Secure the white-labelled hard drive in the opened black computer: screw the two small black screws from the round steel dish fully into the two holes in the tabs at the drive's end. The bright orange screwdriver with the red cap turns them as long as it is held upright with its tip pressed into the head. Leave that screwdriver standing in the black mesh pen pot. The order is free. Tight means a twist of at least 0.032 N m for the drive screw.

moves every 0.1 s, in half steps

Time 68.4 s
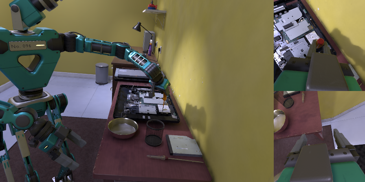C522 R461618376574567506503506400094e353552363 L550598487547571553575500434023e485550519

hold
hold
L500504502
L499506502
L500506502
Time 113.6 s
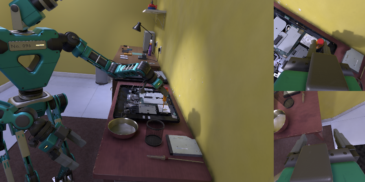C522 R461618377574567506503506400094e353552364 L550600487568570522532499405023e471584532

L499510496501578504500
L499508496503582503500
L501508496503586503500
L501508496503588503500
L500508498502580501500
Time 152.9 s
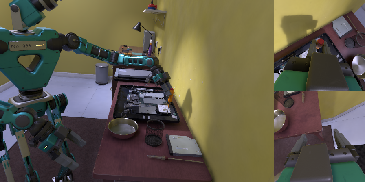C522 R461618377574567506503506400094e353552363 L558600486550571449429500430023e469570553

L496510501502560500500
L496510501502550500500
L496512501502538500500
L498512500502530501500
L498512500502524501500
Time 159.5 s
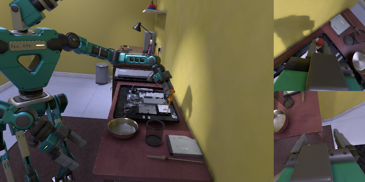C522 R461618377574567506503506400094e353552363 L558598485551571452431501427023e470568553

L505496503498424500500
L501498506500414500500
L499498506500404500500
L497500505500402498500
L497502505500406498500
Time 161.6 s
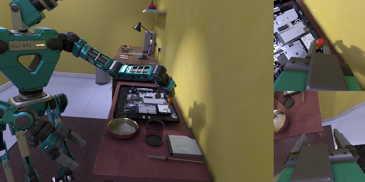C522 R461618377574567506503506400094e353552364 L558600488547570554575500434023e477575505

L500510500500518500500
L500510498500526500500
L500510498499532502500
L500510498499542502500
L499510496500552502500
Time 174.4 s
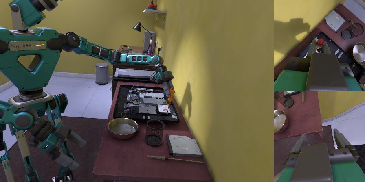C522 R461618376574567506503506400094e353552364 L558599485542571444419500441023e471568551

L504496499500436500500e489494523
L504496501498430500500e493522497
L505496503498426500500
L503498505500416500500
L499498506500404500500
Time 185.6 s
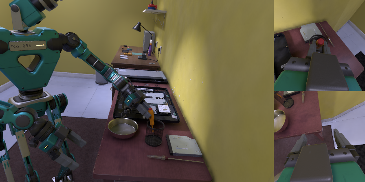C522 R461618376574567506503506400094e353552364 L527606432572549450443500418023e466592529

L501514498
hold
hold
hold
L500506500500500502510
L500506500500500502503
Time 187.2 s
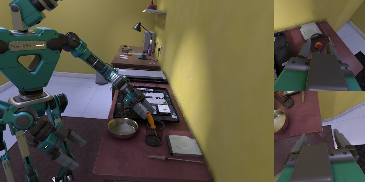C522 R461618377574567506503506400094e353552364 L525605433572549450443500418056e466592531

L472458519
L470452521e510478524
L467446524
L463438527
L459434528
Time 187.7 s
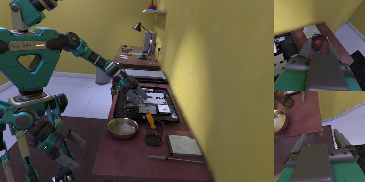C522 R461618376574567506503506400094e353552364 L515589441572549450443500418056e468586537

L461432528
L468444522
L479462515
L490480509
L497494503
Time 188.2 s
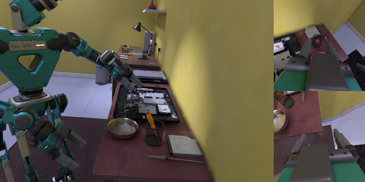C522 R461618377574567506503506400094e353552364 L508578445571549450443500418056e470582540

hold
hold
hold
hold
hold
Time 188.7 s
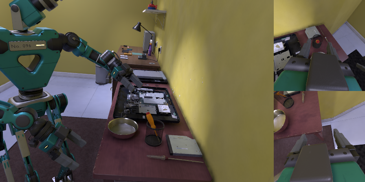C522 R461618377574567506503506400094e353552364 L508578445572549450443500418056e470582540

hold
hold
hold
hold
hold
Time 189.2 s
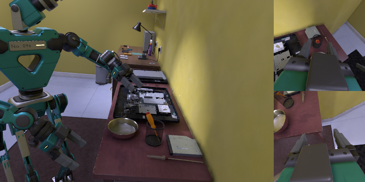C522 R461618377574567506503506400094e353552364 L508578445572549450443500418056e470582540

done
